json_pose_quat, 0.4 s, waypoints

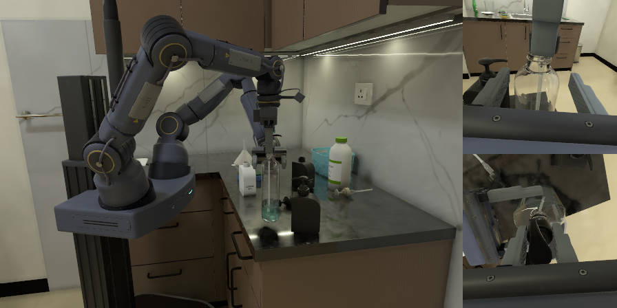R 469 -21 223, 1 -1 -100, 9 -100 1, 30. L 469 -19 169, 14 -99 -7, -99 -14 0, 75. Base. Camera 582 -911 411, -24 94 -22, 97 24 -3
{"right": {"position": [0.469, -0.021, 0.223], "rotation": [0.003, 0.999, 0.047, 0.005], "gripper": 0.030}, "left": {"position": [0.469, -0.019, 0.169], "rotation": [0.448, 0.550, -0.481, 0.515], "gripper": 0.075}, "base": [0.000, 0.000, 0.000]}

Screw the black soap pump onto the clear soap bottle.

{"right": {"gripper": 0.000}, "left": {"position": [0.469, -0.024, 0.128], "rotation": [0.431, 0.566, -0.472, 0.520]}}
